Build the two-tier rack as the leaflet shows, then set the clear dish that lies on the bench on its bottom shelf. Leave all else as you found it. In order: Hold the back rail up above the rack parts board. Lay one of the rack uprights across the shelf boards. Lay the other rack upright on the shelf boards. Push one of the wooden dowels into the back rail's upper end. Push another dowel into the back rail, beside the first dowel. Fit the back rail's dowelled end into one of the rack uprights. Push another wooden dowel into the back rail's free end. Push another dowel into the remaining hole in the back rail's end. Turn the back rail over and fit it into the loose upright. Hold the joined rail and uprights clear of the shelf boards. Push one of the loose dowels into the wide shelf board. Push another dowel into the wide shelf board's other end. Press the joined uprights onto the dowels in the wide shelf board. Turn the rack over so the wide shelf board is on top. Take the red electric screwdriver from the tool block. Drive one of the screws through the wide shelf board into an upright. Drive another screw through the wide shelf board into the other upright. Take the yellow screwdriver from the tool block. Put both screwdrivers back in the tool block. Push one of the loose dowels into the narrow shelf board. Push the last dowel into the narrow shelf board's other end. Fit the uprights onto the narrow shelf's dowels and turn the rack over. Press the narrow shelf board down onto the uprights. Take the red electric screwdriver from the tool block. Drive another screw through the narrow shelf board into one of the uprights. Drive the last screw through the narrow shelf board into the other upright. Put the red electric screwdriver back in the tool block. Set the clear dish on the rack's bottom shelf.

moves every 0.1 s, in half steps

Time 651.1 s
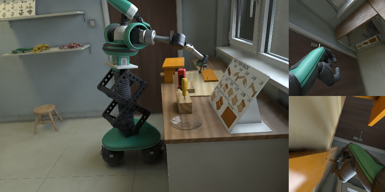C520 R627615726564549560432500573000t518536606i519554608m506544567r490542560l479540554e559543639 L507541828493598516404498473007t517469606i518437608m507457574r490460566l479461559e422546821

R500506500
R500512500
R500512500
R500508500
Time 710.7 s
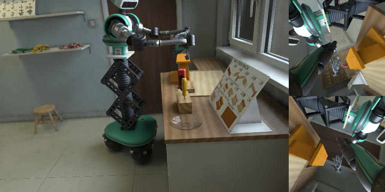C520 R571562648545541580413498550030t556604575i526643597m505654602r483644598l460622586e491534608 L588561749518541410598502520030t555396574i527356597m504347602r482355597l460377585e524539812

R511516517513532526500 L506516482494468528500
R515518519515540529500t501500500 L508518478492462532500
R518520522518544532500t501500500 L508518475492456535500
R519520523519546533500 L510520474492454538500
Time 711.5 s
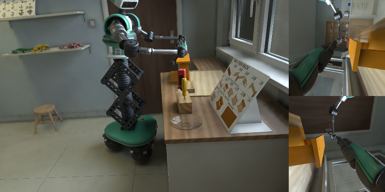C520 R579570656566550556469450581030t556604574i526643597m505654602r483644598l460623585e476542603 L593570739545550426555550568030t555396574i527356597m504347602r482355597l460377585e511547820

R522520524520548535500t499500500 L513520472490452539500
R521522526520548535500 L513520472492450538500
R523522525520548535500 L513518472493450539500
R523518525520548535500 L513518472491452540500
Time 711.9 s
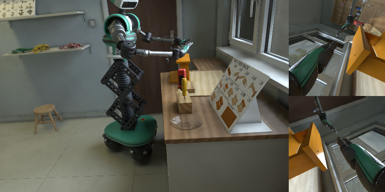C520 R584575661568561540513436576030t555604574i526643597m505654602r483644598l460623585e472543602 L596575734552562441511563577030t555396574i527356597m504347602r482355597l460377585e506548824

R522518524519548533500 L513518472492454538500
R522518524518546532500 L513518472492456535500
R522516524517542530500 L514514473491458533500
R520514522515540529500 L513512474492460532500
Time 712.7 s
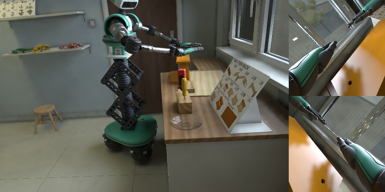C520 R592583668555581521574441534030t555604574i526643597m505654602r483644598l460623585e481536603 L601583725545581463441558556030t555396574i527356597m504347602r482355597l460377585e519532822

R505504506
L500500497501498502500
hold
R499498498500500500500
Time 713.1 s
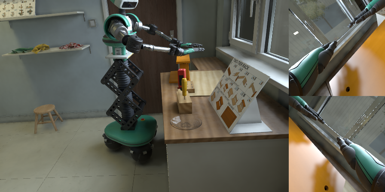C520 R593584669553582520577443530030t555604574i526643597m505654602r483644598l460623585e483536604 L602584724544583465436556553030t555396574i527356597m504347602r482355597l460377585e521530821

hold
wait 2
L498500501
R501502502
hold
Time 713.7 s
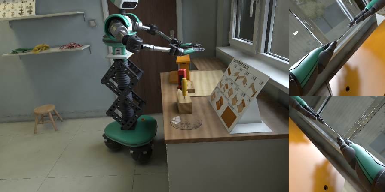C520 R593584669553583520577444529030t555604574i526643597m505654602r483644598l460623585e483536604 L602584724544583465436556553030t555396574i527356597m504347602r482355597l460377585e521530821

hold
hold
R497520500 L499520496
R496540501 L498540494
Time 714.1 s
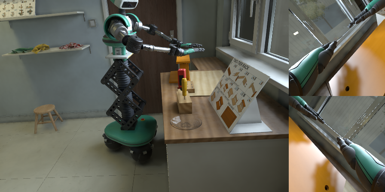C520 R593586669553583520577444529030t555604574i526643597m505654602r483644598l460623585e483537604 L602585724544583465436556553030t555396574i527356597m504347602r482355597l460377585e521531820

R497546503 L498546494498498501500
R498540501498500501500 L499538496
R498532501 L500532500
R498524501500500500500 L498524501
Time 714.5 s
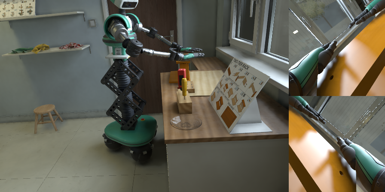C520 R592594669552583519578444530030t555604574i526643597m505654602r483644598l460623585e482543607 L601594723543583464436556552030t555396574i527356597m504347602r482355597l460377585e519538818

R498520501 L498522501
R499520498 L500520500
R500520500t502500500 L500518500t499499500
R500526500 L500526500
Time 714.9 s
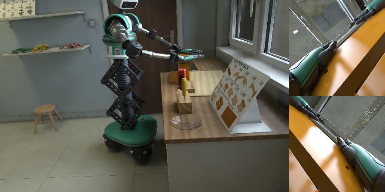C520 R592597670552583520578444529030t556604574i526643597m505654602r483644598l460623585e482545608 L601597723543583464435556552030t555396574i527356597m504347602r482355597l460377585e519541817

R502532499t499500500 L502532499t501500500
R502538499t498500500 L502538499
R503540500 L502540499t502501500
R503542500t501500501 L502542499
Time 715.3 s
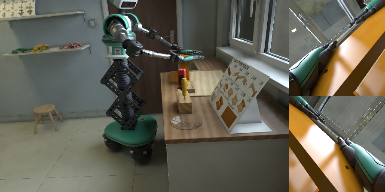C520 R592599669550585519579447529029t553605574i526643597m505654602r483644598l460623585e483544608 L601598723542584466434554552030t556396574i527356597m504347602r482355597l460377585e520540816

R503544500t503499501 L503542497t500501500
R504544502t502500501 L502546496t500500501
hold
R503546503t500500501 Lt500500501
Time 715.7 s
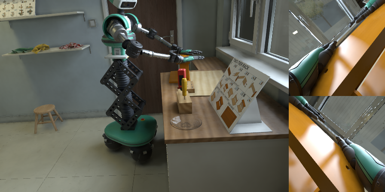C520 R592599669550585518580447529031t558603574i526643597m505654602r483644598l460623585e483545608 L602598724545583468436555553030t556396574i527356597m504347602r482355597l460377585e520541816

Rt497501501 Lt500500501
hold
Rt501499500 Lt500500501
R501550504t501499500 L498552494
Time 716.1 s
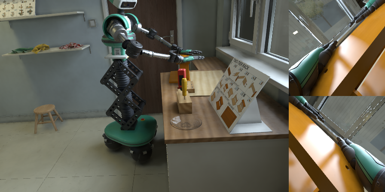C520 R592599669551584517580446528029t554604574i526643597m505654602r483644598l460623585e483545608 L602598724545583468436555553030t557397574i527356597m504347602r482355597l460377585e520541816

R502554506t500499500 L498556494
R501558507t500500501 L498558494493502503500t500500501
R499560508t500500501 L495562494t499500500
Rt499500500
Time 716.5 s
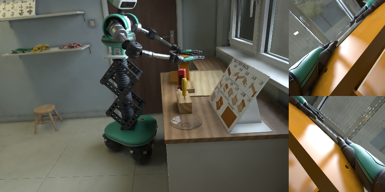C520 R592599668552584517579446528030t555604575i526643597m505654602r483644598l460623585e483546609 L602598724546583469436556553031t558397574i527356597m504347602r482355597l460377585e520541815

Rt501500500 Lt497499500
hold
hold
R499566508 L492568491
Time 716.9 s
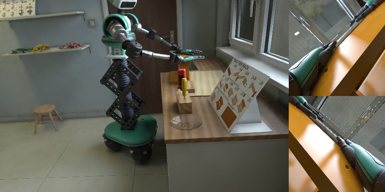C520 R592599668552584517579446528030t557604574i526643597m505654602r483644598l460623585e483546609 L602598724547583469436556553029t554395574i527356597m504347602r482355597l460377585e520541815

R498570510t499500501 L491572489t499500500
R496574511 L488576489
R497578513 L487578487
R497578513t500500501 L486580486t500501501
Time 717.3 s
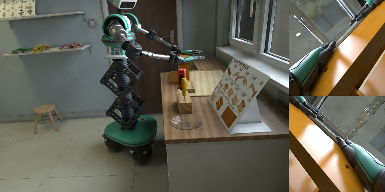C520 R593599668553583516579445527030t557603574i526643597m505654602r483644598l460623585e483547610 L603599725549582471437557553029t552395574i527356597m504347602r482355597l460377585e519543815

R496580514t499500501 L485584484t501501501
R514512499500500503500t497501501 L516512497500500503500
hold
L507516479485504504500
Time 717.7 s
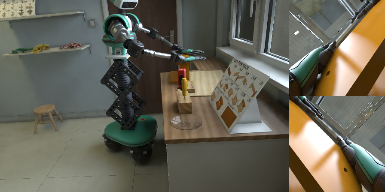C520 R594600667549586514582449526029t555604575i526643597m505654602r483644598l460623585e484543608 L605599725547584474434553553029t552395575i527356597m504347602r482355597l460377585e521539815

Rt501500500 L498510494492504493500t503501500
R500510503t501500500 Lt504501500
Rt501500500
Lt503501500
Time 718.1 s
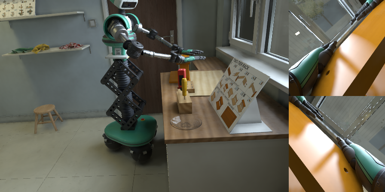C520 R594599668551585515580447527030t556604575i526643597m505654602r483644598l460623585e483545609 L605599725548583472436555553030t556396574i527356597m504347602r482355597l460377585e520541815

Rt501500500 L502512499e480532498
Rt499500500 Le471548495
Le467552494
Rt500500499 Le467552491
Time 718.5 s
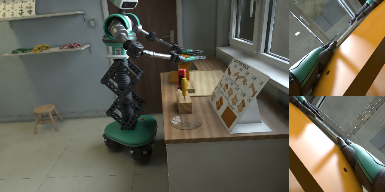C520 R594599667551585515580447527030t554604575i526643597m505654602r483644598l460623585e483545609 L605598725548583472436555554030t556396574i527356597m504347602r482355597l460377585e517546815

Le467550488
Rt499500499 Le467550488
L503514500t500499500e467550485
R500504503500498497500t501500500 L500506500497500497500e470540488
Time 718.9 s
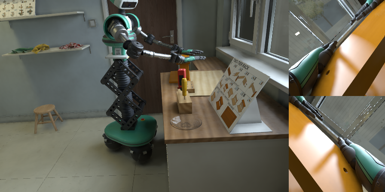C520 R594599667551585516580447527029t552605574i526643597m505654602r483644598l460623585e483545609 L605598725548583471436555554030t557396574i527356597m504347602r482355597l460377585e512553814

R495480507502494493500 L492484496494504499500e481514502
R490454500502494493500t502499501 L483458498490506500500t501500500e489488522
R480442472502498499500t502499501 L475434517489508499500
R470446440502502506500t501500500 L470428542492506499500t499500500
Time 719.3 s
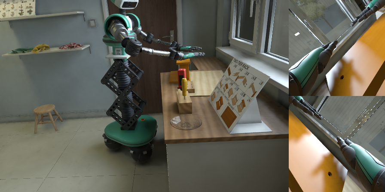C520 R591590664551584518579445528030t556604574i526643597m505654602r483644598l460623585e481540605 L601589727546581464438558553030t558397574i527356597m504347602r482355597l460377585e510550819

R463460412500506513500 L466430566496506498500t497499500
R461468398498510517500 L466434579497506497500t496499500
R463472391498512517500 L468436588499506498500t499499500
R463474391498510517500 L467436590499504498500
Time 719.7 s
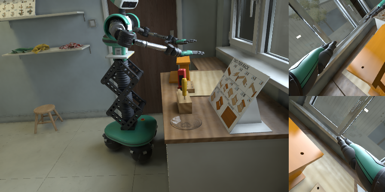C520 R583584642543589514586455522029t556604574i526643597m505654602r483644598l460623585e471525595 L594574744546580461441560554029t555396574i527356597m504347602r482355597l460377585e502535833

R464474395498510517500 L468438585500504497500
R465474402498510517500e465426485 L469442579500504497500
R466476407498510517500 L472446577500504500500
R470478409497510515500 L472452571500504500500
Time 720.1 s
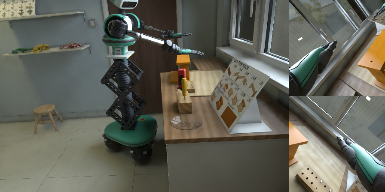C520 R575578622534594510592465516029t556604574i526643597m505654602r483644598l460623585e463510592 L588562760547579460444561555029t555396574i527356597m504347602r482355597l460377585e490518843

R469480404495510517500 L473452568499504498500
R465476400497512518500 L473450568499504498500
R462474395497510518500e449520495 L473450568499504498500e456420502
R460472393497510518500e458522498 L473454563e461428496
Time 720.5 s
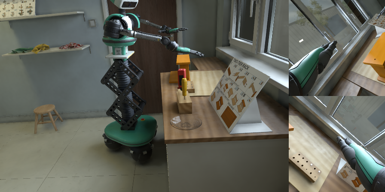C520 R567573600523597506597477510029t556604574i526643597m505654602r483644598l460623585e453509591 L583552775547578458446563556029t555396574i527356597m504347602r482355597l460377585e480501845

R460476393497510518500 L478458556502502499500e464438493
R468474400498510517500 L483462552502502499500
R472476407497510515500 L487474541500502500500
R472480417496510514500 L493488521
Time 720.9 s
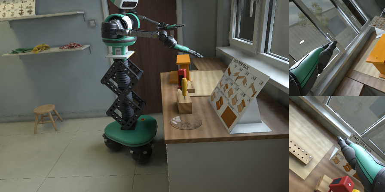C520 R559568579512599503599488503029t556604574i526643597m505654602r483644598l460623585e448510591 L579544784547577458447563557029t555396574i527356597m504347602r482355597l460377585e473490844

R474482423497508513500
R476484429499508511500
R480484439498506510500
R481486448498506510500
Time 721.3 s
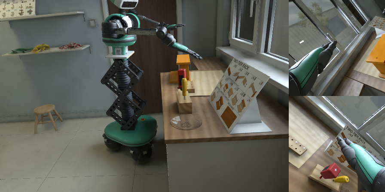C520 R554565565504600501600496498029t556604574i526643597m505654602r483645598l460623585e449509591 L579544784547578458447563557029t555396574i527356597m504347602r482355597l460377585e473490843

R486490460498504507500
R494496479
hold
hold
hold
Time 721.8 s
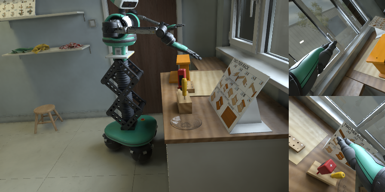C520 R552564561502600501600498497029t556604574i526643597m505654602r483644598l460623585e450509591 L579544784547578458447563557029t555396574i527356597m504347602r482355597l460377585e473490843

Rt502499501i500499501
Rt517483510i499492509m500494506r500499502
Rt522455529i497481518m499484514r501491509l502497503
Rt502428543i496474521m499469520r503482516l505493508
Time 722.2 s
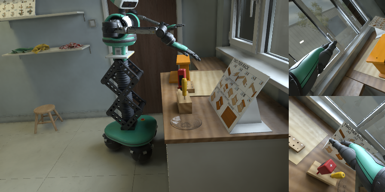C520 R552564561502600500600498497045t576576593i524630611m504642613r484639604l461621587e450509591 L579544784547578458447563557029t555396574i527356597m504347602r482355597l460377585e473490843

Rt460412540i496475516m500461516r504471519l509488512
Rt445429522i498481510r503473514l509486512
Rt454456504m500486503r502482507l506492507
Rm500496501l503495504
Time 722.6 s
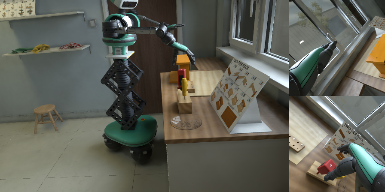C520 R552564561502600501600498497096t521492625i521606624m504607625r487608621l471608600e450509591 L579544784547578458447563557029t555396574i527356597m504347602r482355597l460377585e473490843

Rt490493497l501497502
Rt497498499
hold
Rl501500500
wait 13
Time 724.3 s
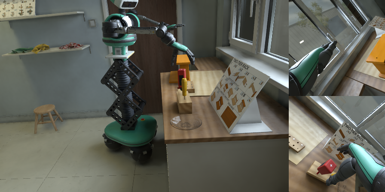C520 R552564561502600501600498496096t516488623i521606624m504607626r488608621l472605602e450509591 L579544784547578458447563557029t555396574i527356597m504347602r482355597l460377585e473490843

R498500501500512500500t499509501i500494501m500496499r500496500l500498502
R500504503501522502500t499514501i500488501m500491499r500490500l500493504
R501506504500530503500t500514501i500486501m500488500r500487500l500491505
R499506506500532503500t500507500i500494500m500487500r500487500l500491504
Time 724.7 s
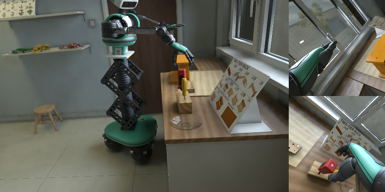C520 R552565562501600500598499479076t515502624i521592626m504596625r488595621l472597606e449509591 L579544784547578458447563557029t555396574i527356597m504347602r482355597l460377585e473490843

R499506506498534501500t500504500i500496500m500494500r500494500l500496502
R498512504498534501500i500497500m500495500r500496500l500497501
R500538503500524500500l501497501
R500564500501512502500
